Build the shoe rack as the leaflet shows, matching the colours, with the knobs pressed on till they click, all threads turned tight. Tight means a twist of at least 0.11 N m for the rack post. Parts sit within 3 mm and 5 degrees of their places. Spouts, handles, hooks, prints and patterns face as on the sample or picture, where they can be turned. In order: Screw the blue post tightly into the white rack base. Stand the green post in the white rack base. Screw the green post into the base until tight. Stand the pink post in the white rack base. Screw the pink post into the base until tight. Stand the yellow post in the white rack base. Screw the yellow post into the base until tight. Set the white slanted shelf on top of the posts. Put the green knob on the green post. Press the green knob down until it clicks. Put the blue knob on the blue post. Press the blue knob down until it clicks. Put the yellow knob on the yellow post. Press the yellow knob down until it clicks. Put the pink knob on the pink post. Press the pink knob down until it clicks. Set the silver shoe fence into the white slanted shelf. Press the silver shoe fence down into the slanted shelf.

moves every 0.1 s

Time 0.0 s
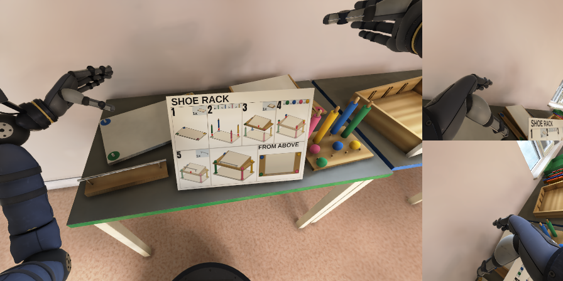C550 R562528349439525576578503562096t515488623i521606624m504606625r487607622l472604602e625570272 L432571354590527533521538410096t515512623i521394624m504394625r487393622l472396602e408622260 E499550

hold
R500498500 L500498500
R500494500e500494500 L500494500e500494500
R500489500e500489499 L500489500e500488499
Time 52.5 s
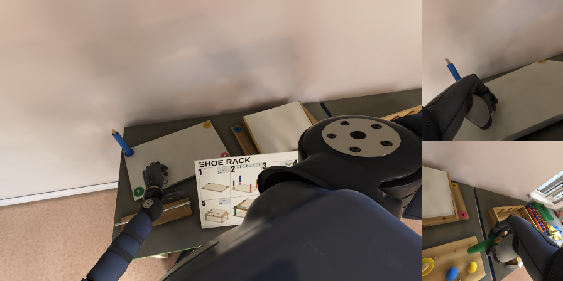C557 R649644333500600500551500586016t515531624i522562625m504562626r487556622l473557610e619530272 L450680333512583554538547420000t521456580i518452625m506457574r490460566l478462560e425625217 E460556

hold
hold
R492492502500498500500 L499505499
R483484503500496500500 L498510498
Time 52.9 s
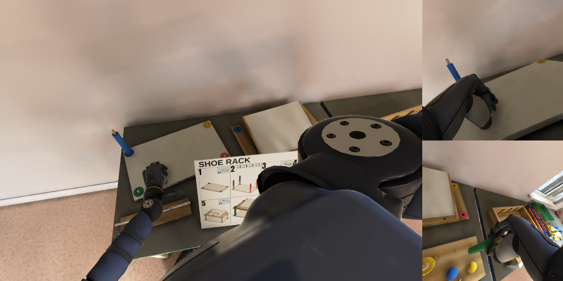C557 R647643333500600500550500586015t515531624i522562625m503562626r487556622l473557610e618528272 L450681333512583554538547420000t521456580i518452625m506457574r490460566l478462560e425625217 E460556

R469484505500495500500 L499512496
R456487508501494500500t502516495i499489497m501493497 L501512494
R449491510500492500500t502518494i499488496 L503511493
R447494510500492500500e492485521 L503514493
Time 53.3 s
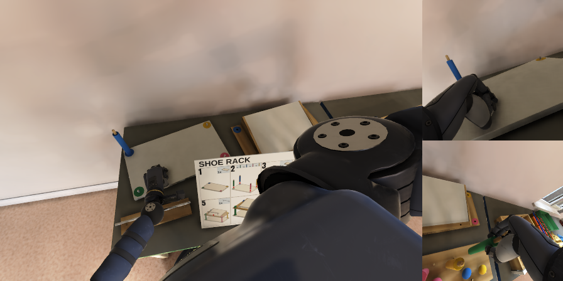C557 R630637337501600500542499591016t515531624i522562626m504562626r487556622l473557610e615519277 L451684332512582556538548421000t521456580i517448626m506457574r490460566l478462560e427627216 E460556

R446496511500492500500e492487523 L502514495
R446496512500492500500e492490523 Li500506498
R446496513500492500500e492492522 Li500509497
R447495512500492500500e491495523 Li500508498
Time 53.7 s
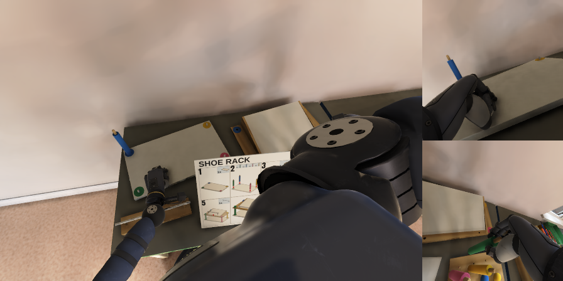C557 R607635342501600501530499595015t515531624i522561625m504562626r487556622l473557610e611515287 L451685331512582556538549422000t521456580i516445626m506457574r490460566l478462560e428627216 E460556

R447495511500492500500e492497523 Li501509498
R446495511500492500500e493500523 Li501510497
R446496512500492501500e493503524
R446496512500492501500 Li502515495
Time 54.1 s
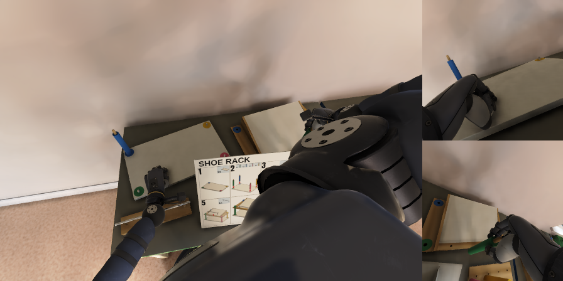C557 R583632346501600501519499598015t515531624i522561625m504562626r487556622l473557610e608514299 L451684331512582557538549422000t521456580i516444627m506457574r490460566l478462560e428627216 E460556

R446495512500492500500 Li503516494
R446495512500492500500 Li503517494
R446496511500492500500 Li503518494
R446496510500492500500 Li503519493
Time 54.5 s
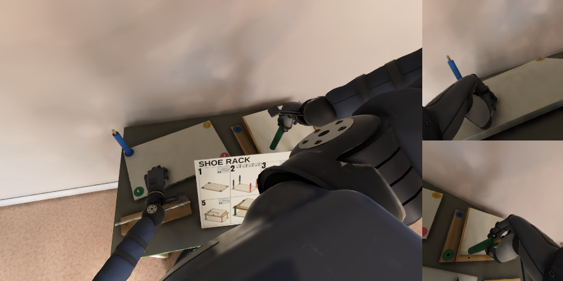C557 R562630350501600501508499600015t515531624i522561625m504562626r487556622l473557610e606521309 L451684331511582557538549422000t521456580i516445626m506457574r490460566l478462560e428627216 E460556

R447495509500493500500
R446495508500493500500 Li503517494
R445495506501492500500 Li503518493
R445495503501492500500 Li503519493
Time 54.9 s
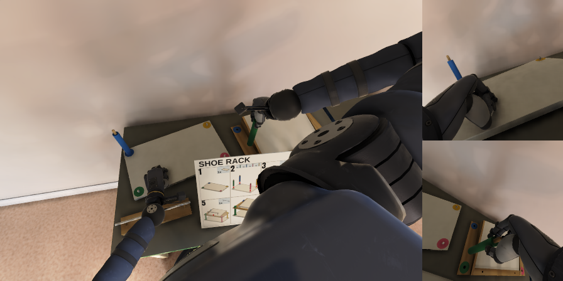C557 R536628353501600502495498600015t515531624i522561625m504562626r487556622l473557610e604536319 L451684331511582557538549422000t521456580i517447626m506457574r490460566l478462560e428627216 E460556

R446495500500492500500 Li503519492
R446496499500492501500 Li502520492
R447496496500492501500
R447495492500492500500 Li504521491
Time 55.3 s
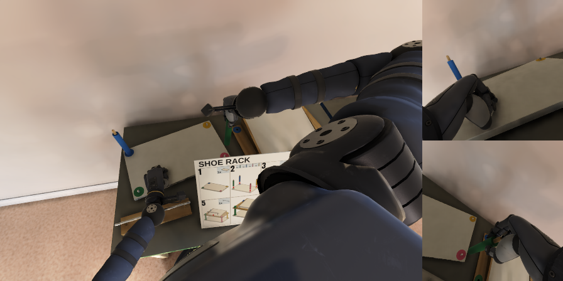C557 R512626352501600502483498598015t515531624i522561625m504562626r487556622l473557610e595559330 L450684331511582557539549422000t521456580i517448626m506457574r490460566l478462560e428627216 E460556

R447495488501492500500
R447495486501492500500
R449496482500492500500e450539516 Li504521491
R451496478500492500500t503518494i498488496m501492496e447532513
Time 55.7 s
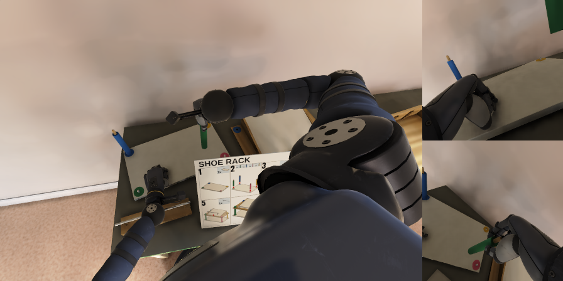C557 R489623346501600503471498596015t515531624i522561625m504562626r487556622l473557610e575580338 L451684331511582557539549422000t521456580i517449625m506457574r490460566l478462560e428627216 E460556

R452495475500492500500e446528510 Li505521490
R452495474500492500500t502512497i499491497m500494497e445524506
R453496474500492501500e444519502 Li505522490
R453496474500492500500e444515500 Li505523489
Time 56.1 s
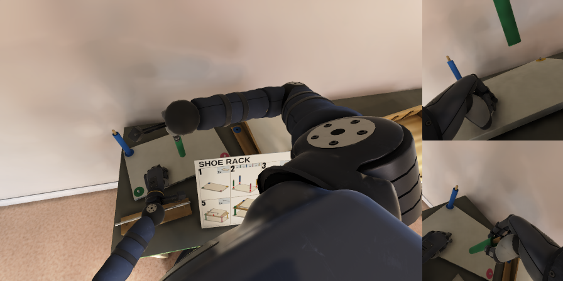C557 R468621334500600503459497591016t516530624i521561625m504561625r487556622l473557610e551591341 L451684332511582557538549422000t521456580i517449625m506457574r490460566l478462560e428627216 E460556

R453496474500492500500t501514496e444512497
R453495474500492501500e446508494 Li506524488
R453496474500492501500e449504492 Li506525488
R454497474500493500500
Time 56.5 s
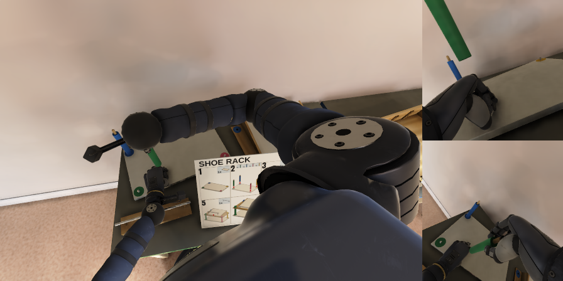C557 R447619323500600503448497586016t516530624i521561625m504561625r487556622l473557610e527594339 L451684332511582557538549422000t521456580i517450625m506457574r490460566l478462560e428627216 E460556

R455504475500493500500t501515495 Li506525487
R457514476500492500500t501516495i499490497
R466529482500492501500t501517495 Li506525487
R477541488500492501500t501519494i499488496m501494498e494510490
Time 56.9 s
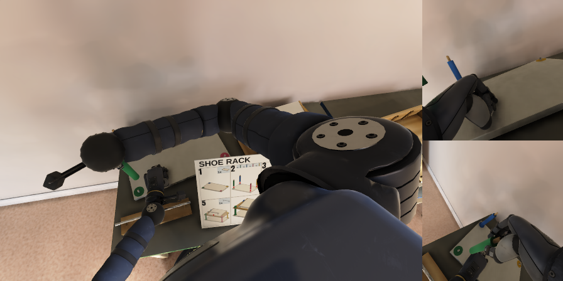C557 R429625312500600504439497579016t516530624i521561625m504561625r487556622l473557610e511597333 L451684332511581557539549422000t521456580i517451625m506457574r490460566l478462560e428627216 E460556

R488544494500493501500 Li506525487
R496541499500495501500 Li506526486
R500534501m500493497
R501525501
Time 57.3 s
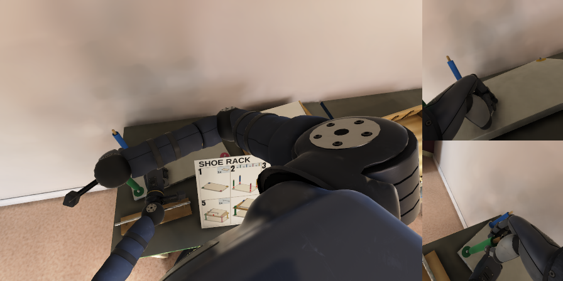C557 R425642310500600504433497574016t516531624i521562625m504561625r487556622l473557610e513602329 L451684332511582557538549422000t521456580i517451625m506457574r490460566l478462560e428627216 E460556

R500513501
Li507526486
Li507527486
hold
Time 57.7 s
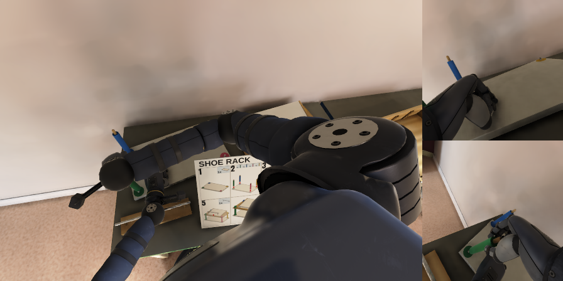C557 R425646310499600504433496574016t516531624i521562625m504561625r487556622l473557610e514603329 L451684332511582557538549422000t521456580i517451625m506457574r490460566l478462560e428627216 E460556

Li507527485
Li506524487
R500501501499500500500
R500502501497500501500 Li506524487
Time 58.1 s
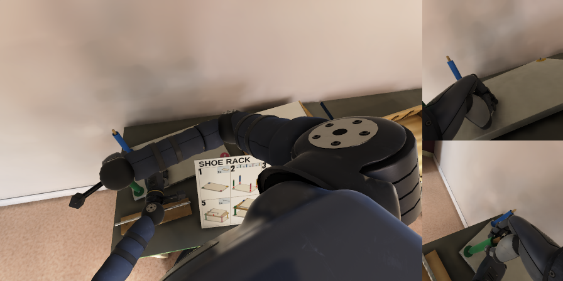C557 R425646310499600503433497574016t516531624i521562625m504561625r487556622l473557610e514603329 L451684332511582557539549422000t521456580i517453624m506457574r490460566l478462560e428627216 E460556

R499503502497500501500t500518494 Li506523487
R499505502
R500507501
R500507500 Li506522488
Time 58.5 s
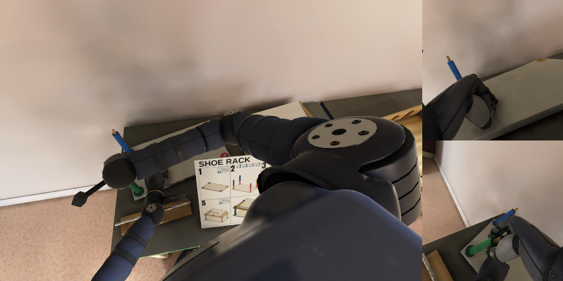C557 R425648310498600501433498574016t515531624i521561625m504561625r487556622l473557610e515604329 L451684332511582557539549422000t521456580i517453624m506457574r490460566l478462560e428627216 E460556

R500505501
hold
hold
Li505522488
hold
Li505521489
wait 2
R499501502
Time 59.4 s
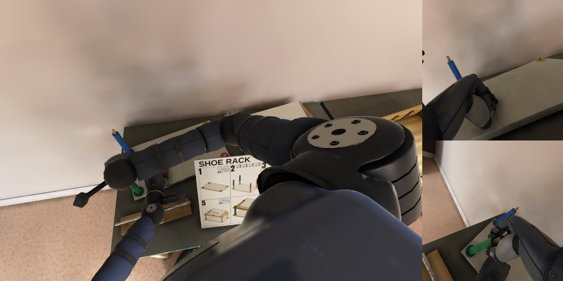C557 R425649311498600501433498574016t515531624i521561625m504561625r487556622l473557610e515604328 L451684332511582557538549422000t521456580i517453624m506457574r490460566l478462560e428627216 E460556

hold
Li505521489
R500500501
Re499495504
Re496487510
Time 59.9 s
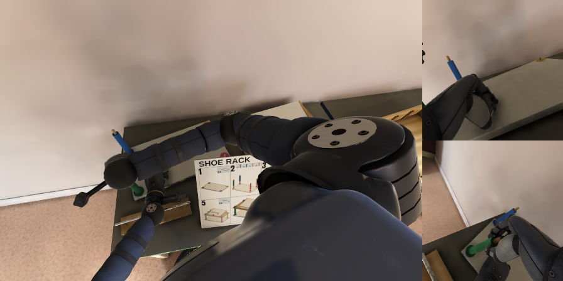C557 R425649311498600501433498574016t515531624i521561625m504561625r487556622l473557610e515603329 L451684332511582557538549422000t521456580i517453624m506457574r490460566l478462560e428627216 E460556

Re493481514
R499500501499499500500e491477515
Re490476514
R500500501e493483509
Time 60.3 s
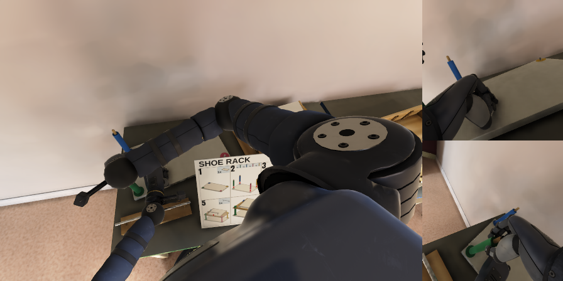C557 R425649311498600501433498574016t515531624i521561625m504561625r487556622l473557610e512594335 L451684332511582557538549422000t521456580i517453624m506457574r490460566l478462560e428627216 E460556

Re497493503
Li505520489
R500501501
hold
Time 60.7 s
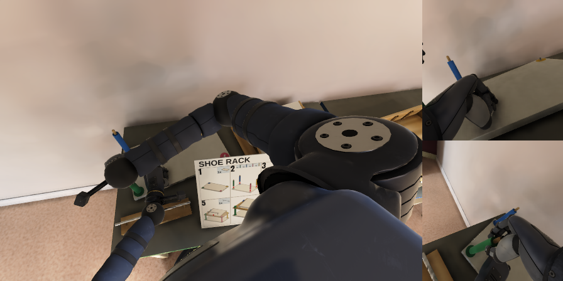C557 R425649311498600500433498574016t515531624i521561625m504561625r487556622l473557610e511592336 L451684332511582557539549422000t521456580i517452624m506457574r490460566l478462560e428627216 E460556

Li505522488
R499502501
R500505501
R500505501500505500500
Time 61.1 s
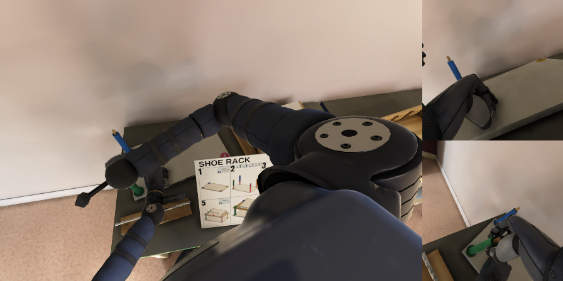C557 R425650311498600500433498574016t515531624i521561625m504561625r487556622l473557610e511593336 L451684332511582557539549422000t521456580i517452624m506457574r490460566l478462560e428627216 E460556

R500503502500512500500
R500503502500517499500
R500503502500519499500
R500503502500519500500e487507488 Li505523488
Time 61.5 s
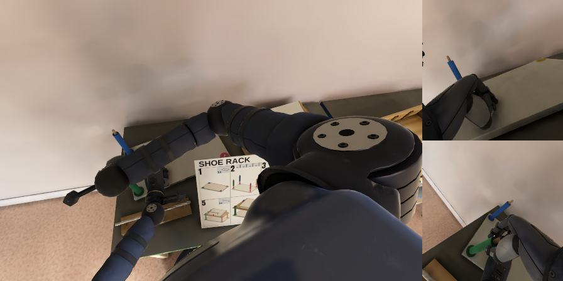C557 R425650311498600501454498589016t514531624i521561625m504561625r487556622l473557610e507596332 L451684332511581557539549422000t521456580i517452624m506457574r490460566l478462560e428627216 E460556

R500503502500519500500
R500503502500514499500
R500503502500507499500 Li505521489
hold
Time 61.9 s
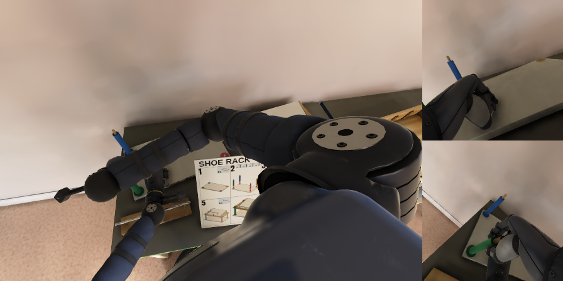C557 R425650311498600502469498595016t514531624i521561625m504561625r487556622l473557610e503598328 L451684332511582557538549422000t521456580i517452624m506457574r490460566l478462560e428627216 E460556

Rt503519494
R500501502
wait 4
R500501501
hold
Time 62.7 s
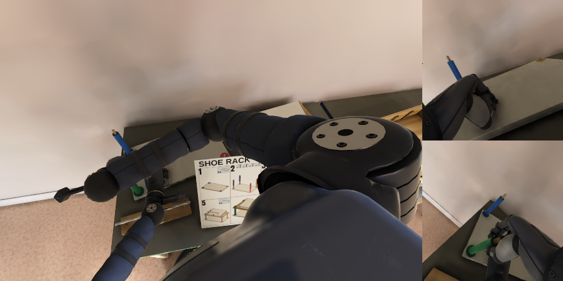C557 R425650311499600502469498595016t515531624i521561625m504561625r487556622l473557610e503598328 L451684332511582557538549422000t521456580i517452624m506457574r490460566l478462560e428627216 E460556

Li505521490
hold
Rt502512496i500492497m501496498 L501515495
Rt500503500i500498500m500499500 L499515497i504520491
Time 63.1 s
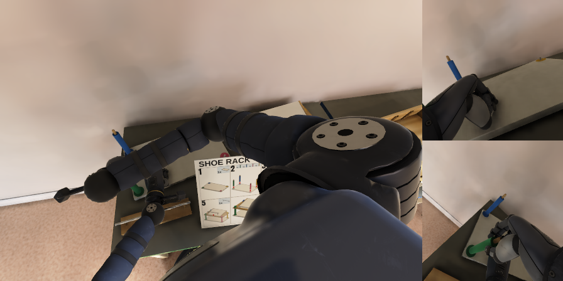C557 R425650311499600502469498595016t515530624i521561625m504562625r487556622l473557610e503598328 L451684332512582557538549422000t521456580i518454624m506457574r490460566l478462560e428627216 E460556

R502501505500498500500t500499500i500501500m500501500r500501500l500501500 L498516498
R510503515499493499500t500498500i500502500m500502500r500503500l500503500 L498516497497500500500i504517492
R510505519498490498500t499497500i500504500m500504500r500504500l500504500 Li503515493
R487504508499494499500t498497499i500506500m500506500r500507500l500507500
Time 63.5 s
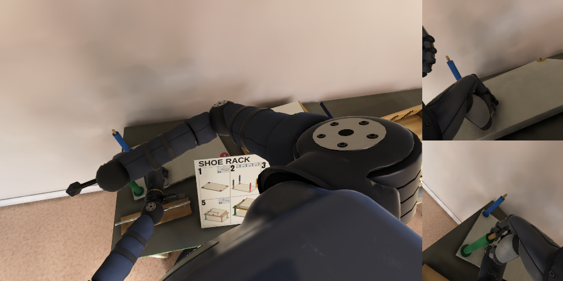C557 R427651316500600500460500592023t515527624i521565626m504565625r487559622l473561610e508597332 L450684333511582557538549422000t521457581i518457623m506457574r490460566l478462560e427627217 E460556

R465502487t500495500i500508500m500508500r500513500l500510500e469498483 Li503514493
R463501465t500496500r500510500l500509500e462501474 Li503513494
R480501462i500503500m500503500r500507500l500509500
R511501485
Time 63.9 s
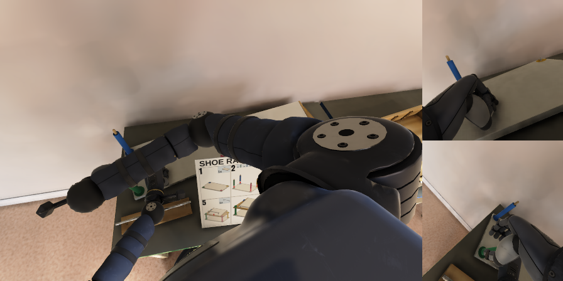C556 R417651303500600500459500591034t515522624i521571626m504571625r487571622l473572610e496598323 L451684333512581557539549422000t521457581i518456623m506457574r490460566l478462560e429627218 E460556

R536501511 Li503512494
R544501523e539500526 Li503513493
R534501525 Li503512494
R507501528
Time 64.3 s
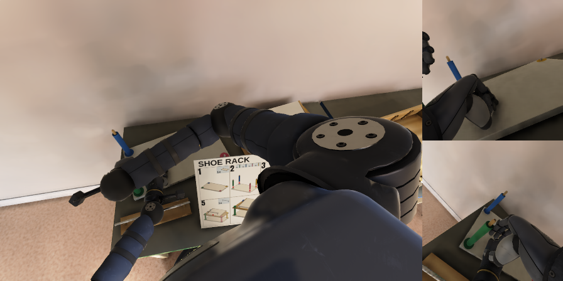C557 R431651311500600500459500591034t515522624i521571626m504571625r487572622l473574610e509598331 L450683333511582557538549422000t521456580i518456623m506457574r490460566l478462560e427627217 E460556

R481501525
R466501508 Li502511495
R463501486e466498482
R467501466t506504500e463501475
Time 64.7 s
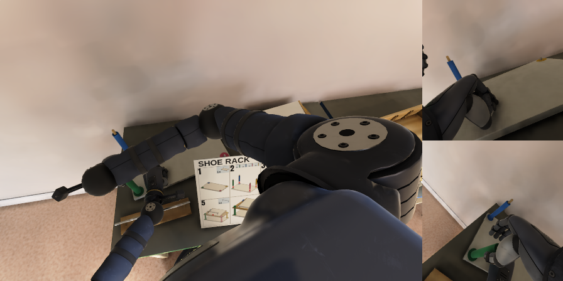C557 R420651312500600500459500591038t512518624i521571626m504571625r487572622l473574610e501597329 L450684333511582557538549422000t521456580i518455623m506457574r490460566l478462560e427627217 E460556

R481502463t504505500 Li502511495
R510501485t501502500l499500500
R534501511 Li502511495
R546502521e539501525
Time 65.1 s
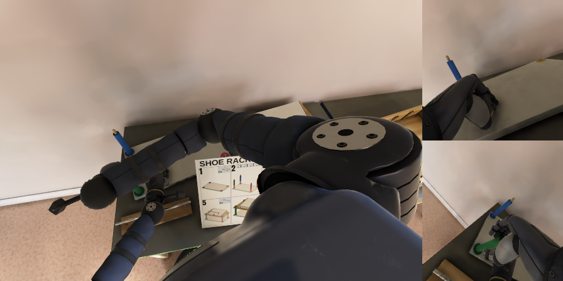C557 R424650306499600500459499591037t515523624i521571626m505577627r488576623l473575610e501598326 L451683333512582557538549422000t521456580i518456623m506457574r490460566l478462560e429627217 E460556

R540502523t500499500l499497500e536498522
R514503527m500493498e519494514
R485502525i499494499 Li502509495
R466501509i500499500 Li502509496
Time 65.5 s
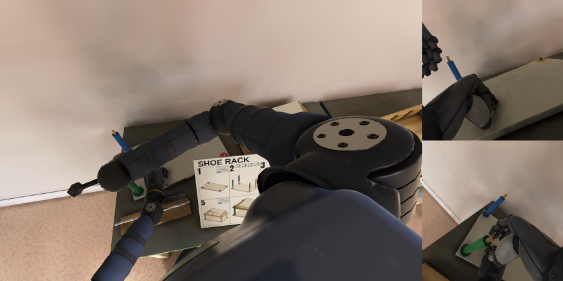C557 R426651316500600500459500591035t514521624i521571625m504571625r487572622l472574609e508597333 L450684333511582557538549422000t521456580i518455624m506457574r490460566l478462560e427627217 E460556

R462501487m500500501 Li501508496
R467500467t505504500e464503474 Li501509495
R483501464t503504500e475504478 Li500509496
R511501486t501502500e503504499 Li502510495
